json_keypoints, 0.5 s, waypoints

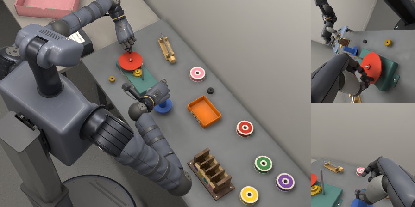R 478 -81 161, 50 40 -76, 86 -34 38, 21, tips 15 21 124, 15 72 125, 6 43 74, -10 40 66, -22 39 59. L 607 182 98, 19 -30 -94, 70 71 -9, 2, tips 16 -36 124, 17 -60 125, 6 -45 63, -10 -43 56, -22 -42 51. Base. Camera -386 -749 1732, 43 33 -84, 62 -79 0
{"right": {"points": [417.8, -129.7, 253.2, 460.5, -74.3, 153.5, 495.9, -88.4, 169.4], "thumb": [14.7, 21.4, 124.0], "index": [14.8, 72.0, 125.0], "middle": [6.2, 43.5, 74.3], "ring": [-10.0, 40.2, 65.9], "little": [-21.6, 39.3, 59.4]}, "left": {"points": [584.8, 218.0, 210.6, 614.9, 190.1, 97.3, 599.7, 174.5, 99.2], "thumb": [15.5, -35.6, 124.0], "index": [16.9, -60.0, 125.5], "middle": [6.5, -45.0, 62.7], "ring": [-10.4, -42.6, 56.0], "little": [-21.9, -41.9, 51.0]}, "base": [0.0, 0.0, 0.000]}

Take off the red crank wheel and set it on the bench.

{"right": {"points": [417.8, -129.3, 253.3, 460.4, -73.9, 153.6, 496.0, -88.1, 169.6], "thumb": [14.6, 21.1, 124.0], "index": [14.5, 72.2, 125.0], "middle": [6.1, 43.5, 74.0], "ring": [-10.0, 40.2, 66.0], "little": [-21.4, 39.3, 59.5]}, "left": {"points": [576.8, 221.2, 219.1, 609.7, 195.8, 106.1, 597.6, 179.9, 107.9], "thumb": [17.2, -52.6, 117.8], "index": [19.0, -40.4, 117.2], "middle": [6.4, -44.5, 63.1], "ring": [-10.5, -42.3, 56.1], "little": [-21.4, -41.8, 51.1]}}
